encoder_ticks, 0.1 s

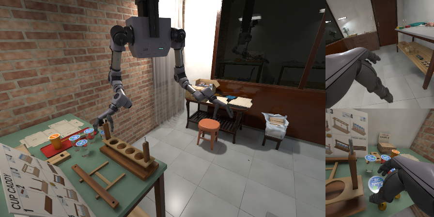R joints -31 8 105 -44 -68 126, 266 -438 895, 39 -15 -91, -15 -98 10, 68, tips 15 4 125, 24 87 125, 5 87 125, -11 40 66, -27 38 59. L joints -14 10 88 -22 -22 69, 458 353 875, 44 -22 -87, -75 -62 -23, 96, tips 15 12 123, 26 -105 124, 5 -106 125, -16 -106 122, -40 -102 103. Torso joints 609. Base. Camera 1136 -445 1380, -83 39 -40, 44 90 -3
1691,2143,3244,1552,1273,3483,68,15,4,125,24,87,125,5,87,125,-11,40,66,-27,38,59,1889,2160,3051,1800,1800,2837,96,15,12,123,26,-105,124,5,-106,125,-16,-106,122,-40,-102,103,609,0,0,2048

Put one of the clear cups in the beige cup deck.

1694,2141,3232,1548,1281,3489,67,15,6,125,24,88,125,5,88,125,-11,40,66,-27,38,60,1889,2160,3051,1800,1800,2837,96,15,12,123,26,-105,124,5,-106,125,-16,-106,122,-40,-102,103,609,0,0,2048
